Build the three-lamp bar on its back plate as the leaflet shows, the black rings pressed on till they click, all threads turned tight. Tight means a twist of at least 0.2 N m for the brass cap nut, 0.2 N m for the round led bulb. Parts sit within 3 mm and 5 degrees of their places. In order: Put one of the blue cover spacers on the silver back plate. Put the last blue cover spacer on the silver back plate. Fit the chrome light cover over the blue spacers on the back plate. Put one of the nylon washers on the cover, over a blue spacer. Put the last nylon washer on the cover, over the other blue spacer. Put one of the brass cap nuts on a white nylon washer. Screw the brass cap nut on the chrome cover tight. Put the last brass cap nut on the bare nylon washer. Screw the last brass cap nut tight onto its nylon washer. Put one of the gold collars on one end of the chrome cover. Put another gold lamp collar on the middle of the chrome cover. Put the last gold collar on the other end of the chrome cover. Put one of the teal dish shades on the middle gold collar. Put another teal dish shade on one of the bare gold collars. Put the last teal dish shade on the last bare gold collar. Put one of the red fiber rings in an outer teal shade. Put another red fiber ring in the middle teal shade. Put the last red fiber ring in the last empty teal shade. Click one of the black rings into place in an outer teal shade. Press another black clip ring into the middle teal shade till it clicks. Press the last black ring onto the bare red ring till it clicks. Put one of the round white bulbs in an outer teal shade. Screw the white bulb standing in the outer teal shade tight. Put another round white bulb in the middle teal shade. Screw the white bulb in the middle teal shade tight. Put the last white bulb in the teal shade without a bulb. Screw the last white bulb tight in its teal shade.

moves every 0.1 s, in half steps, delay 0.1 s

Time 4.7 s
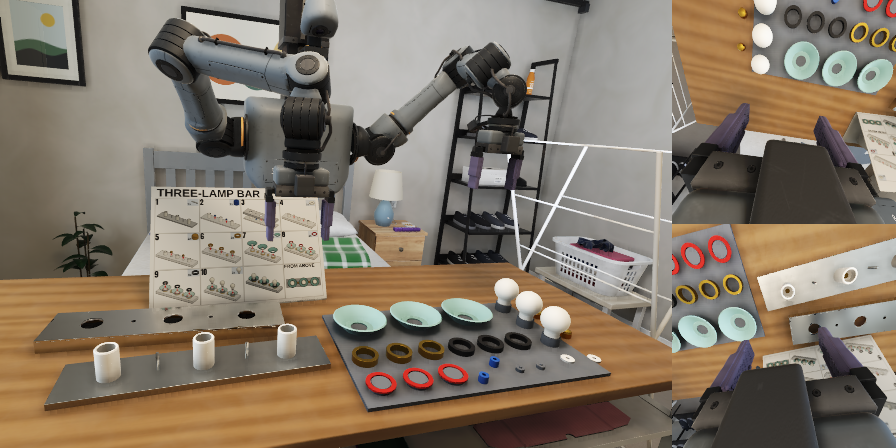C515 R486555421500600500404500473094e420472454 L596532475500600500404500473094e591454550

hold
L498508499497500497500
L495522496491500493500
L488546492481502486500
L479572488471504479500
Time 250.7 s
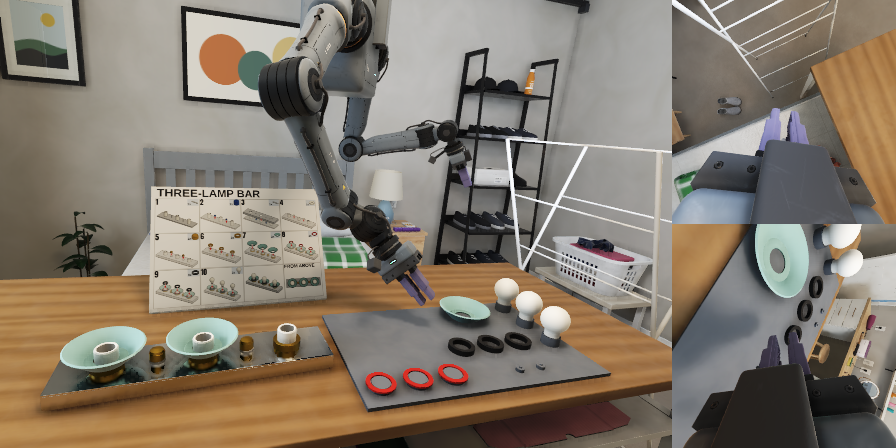C515 R561594449567570475565428476016e479488426 L629547602549587501471517406014e519523631

R540512588502484501500
R526516563500490500500
R512522532
R504526509500498500500
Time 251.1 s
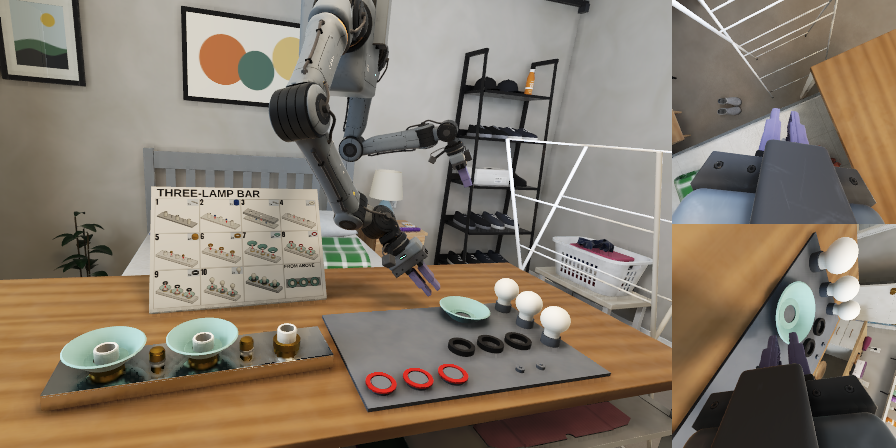C515 R568596465569570482568429482016e483498433 L629547602549587501471517406014e519523631

R500516500
hold
hold
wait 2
R507508498
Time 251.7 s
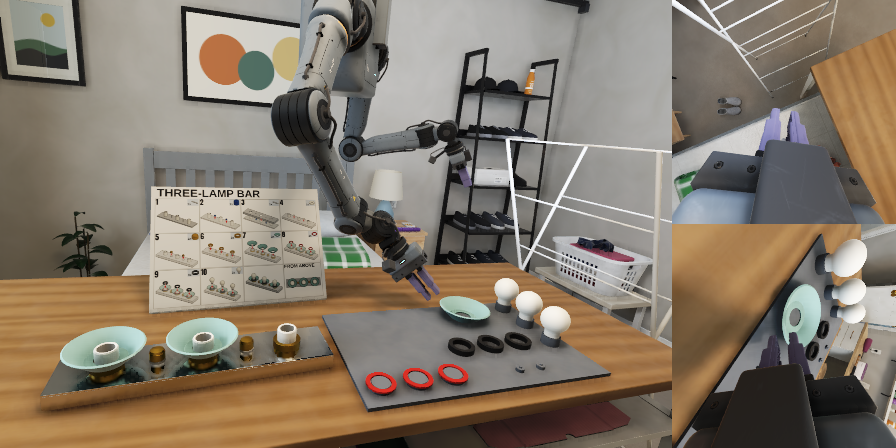C515 R569599466569570482568429483016e484500435 L629547602549587501471517406014e519523631

R516516496
R524524494
R527528493
R524522494
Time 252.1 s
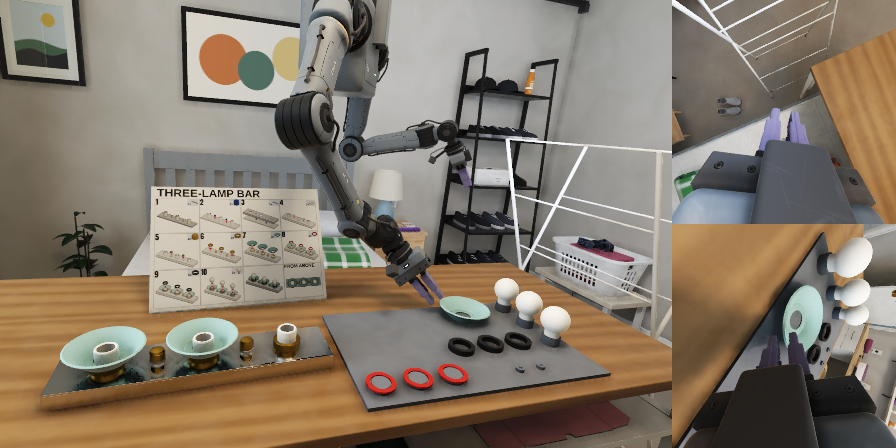C515 R572603465569570482568429483016e486502437 L629547602549587501471517406014e519523631

R516514496
R507508498
hold
hold
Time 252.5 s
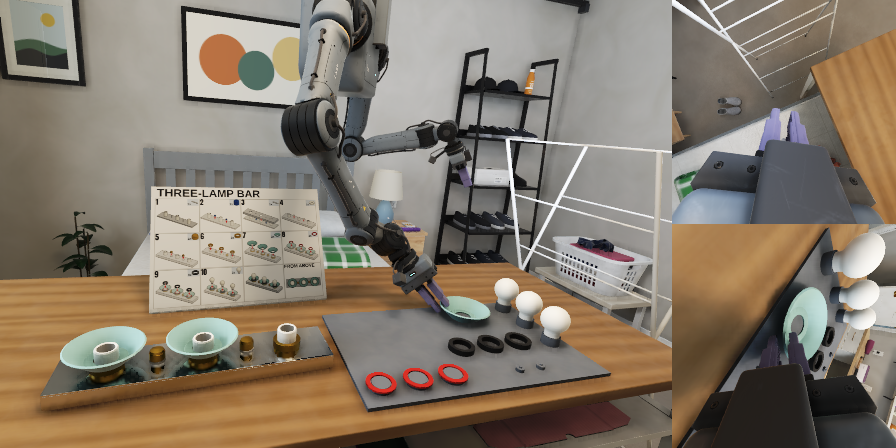C515 R575606465569570482568429483016e488504439 L629547602549587501471517406014e519523631

hold
R500500500500500500484
hold
hold
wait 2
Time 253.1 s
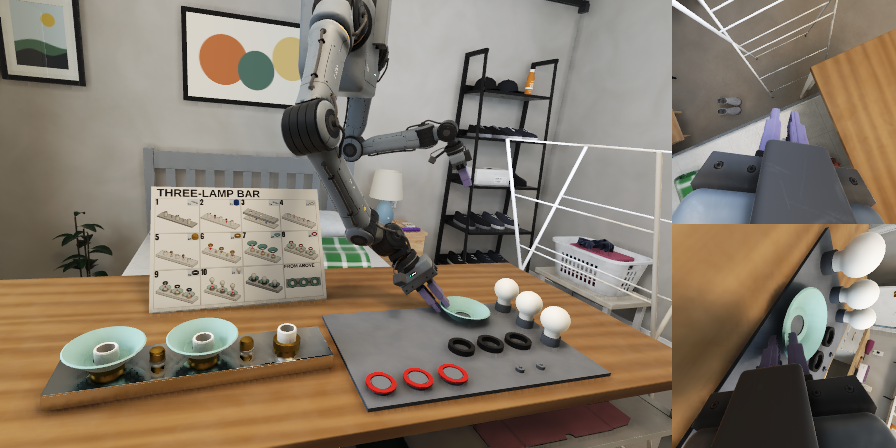C515 R576606464569570482568429483015e488504439 L629547602549587501471517406014e519523631

R498502501
R498496501
R498482501e502488486
R496468493500502500500
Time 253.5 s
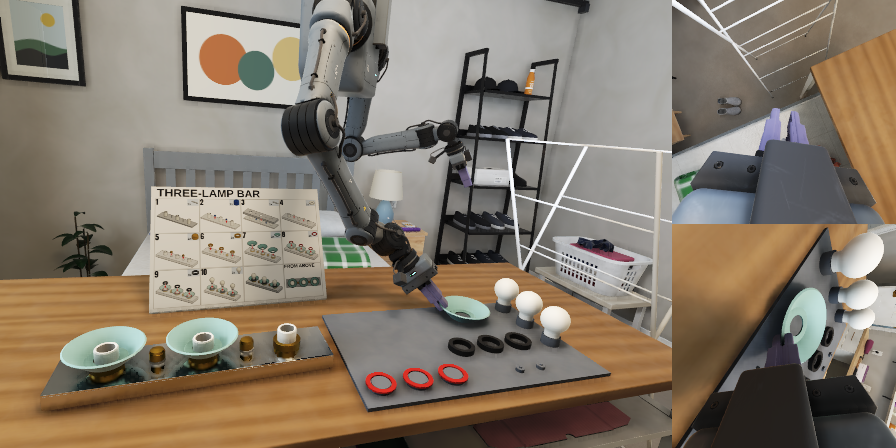C515 R575606465569570482568428483004e488504439 L629547602549587501471517406014e519523631

R493460479501506498500
R476464460500516500500
R455474431500528500500
R435482411500538500500
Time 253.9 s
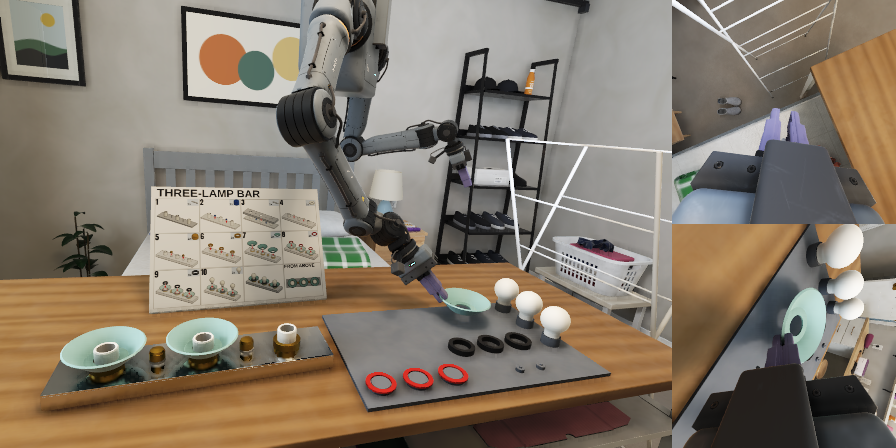C515 R573598460568570478567429479004e486499434 L629547602549587500471517406014e519523630

R423484404501546498500
R414482406498548499500
R404482413498550499500
R397484424498552499500e472474488
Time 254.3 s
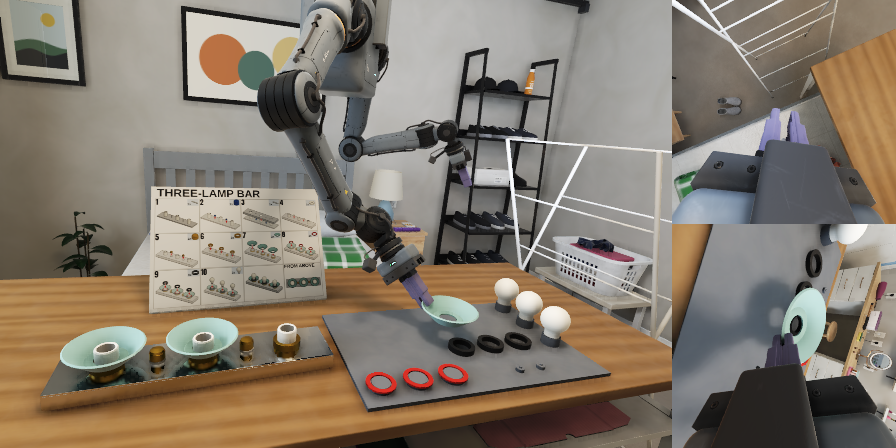C515 R559595442559570460558429461004e477492430 L629547602549587500471517406014e519523630

R390486434500552500500
R385484443500552500500
R376484455498552501500
R374484469498550499500
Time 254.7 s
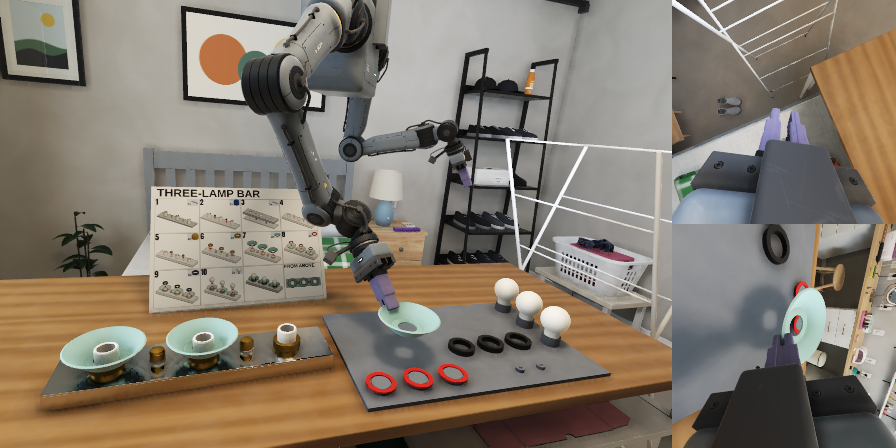C515 R532591425537570439536429440004e471486428 L629547602549587500471517406014e519523630

R372486481500550500500
R372486491499548502500
R375488503498546501500
R390494509498540499500
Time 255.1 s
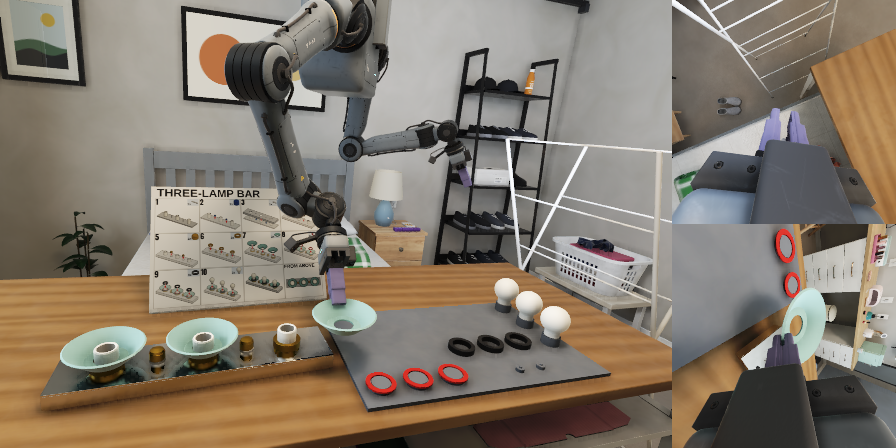C515 R508588420515570430514429431004e464482428 L629547602549587500471517406014e519523630

R416502510500530500500e486496506
R448510506499518502500
R478520504499508502500
R493522504
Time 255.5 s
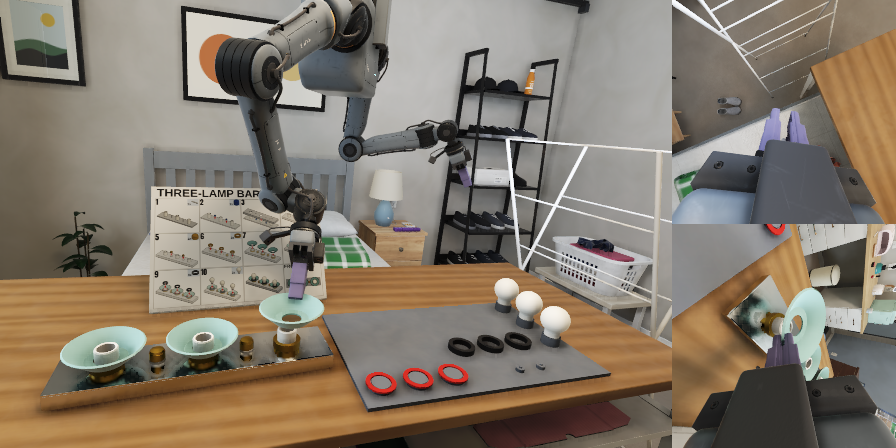C515 R486587422496570428496428431004e460481430 L629547602549587500471517406014e519523630

hold
hold
hold
hold
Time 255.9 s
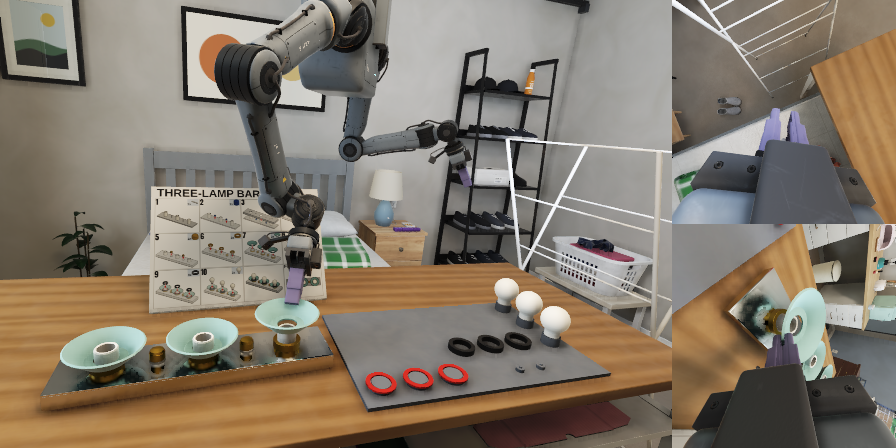C515 R484590422494570428495428431004e459483431 L629547602549587501471517406014e519523631

hold
R500504500
R500508500
R501510502
R502510501
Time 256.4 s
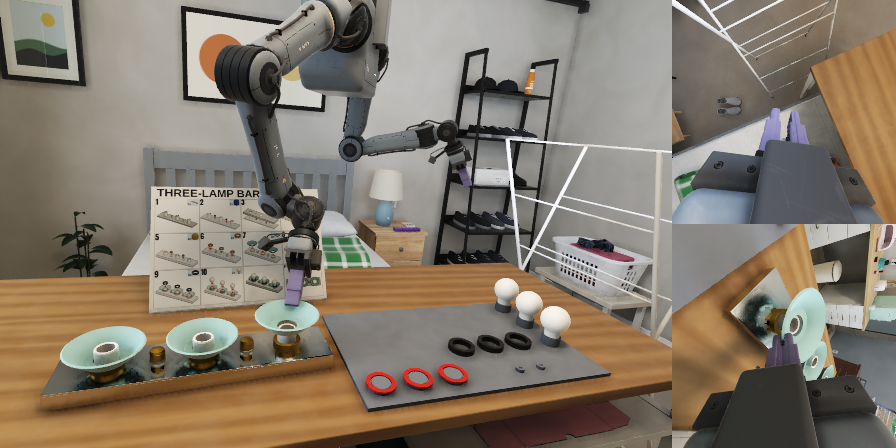C515 R484591422494570428495428431004e459483432 L629547602549587501471517406014e519523631

R500510500
R500512500
R500512500
R500510500
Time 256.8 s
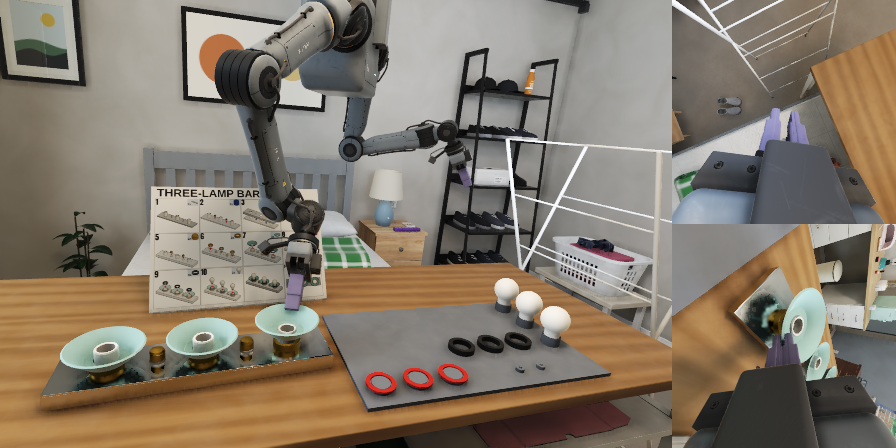C515 R485594422494570428495428431004e459485433 L629547602549587501471517406014e519523631

R500510500
R500512500
R500512500
R500510500
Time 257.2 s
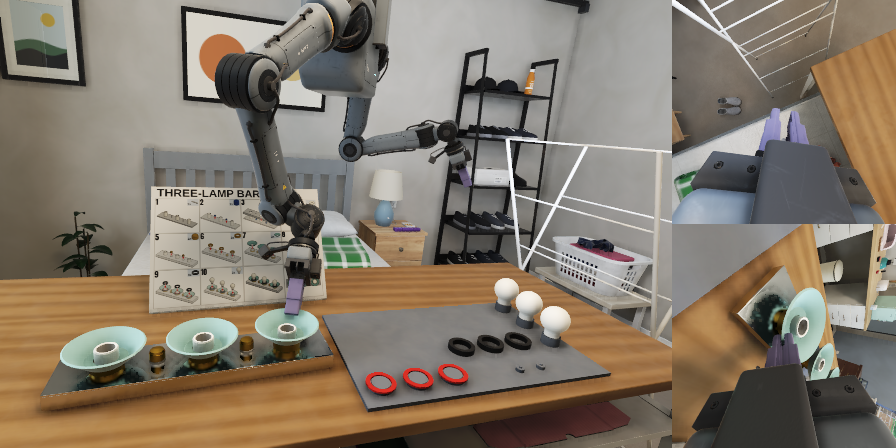C515 R485596422494570428495428431004e459486434 L629547602549587501471517406014e519523631

R500506500
hold
R500502500
hold
R500500500500500500500
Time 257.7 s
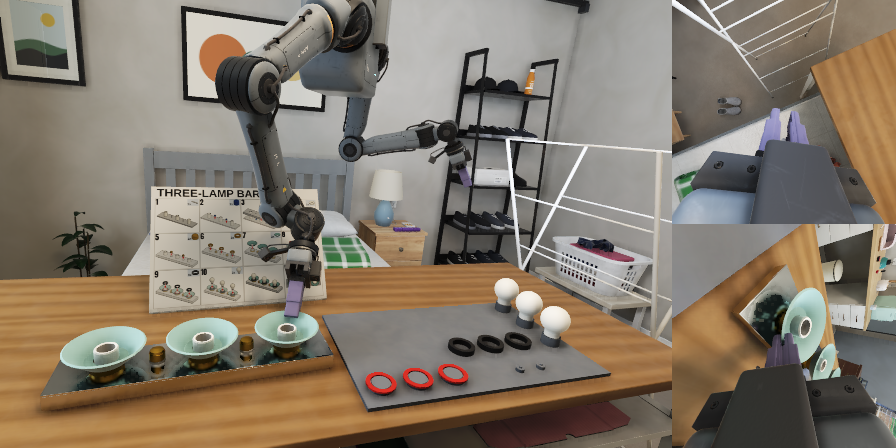C515 R485597422494569428495428431004e459487435 L629547602549587501471517406014e519523631

hold
hold
hold
hold
R500500500500500500512
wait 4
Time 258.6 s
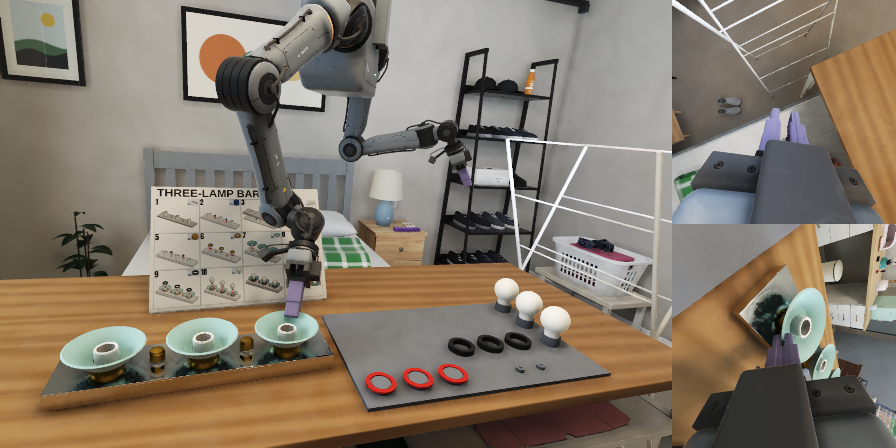C515 R485597422494569428495428431011e459487435 L629547602549587501471517406014e519523631

hold
R501496504
R501488513502500499500
R502478521
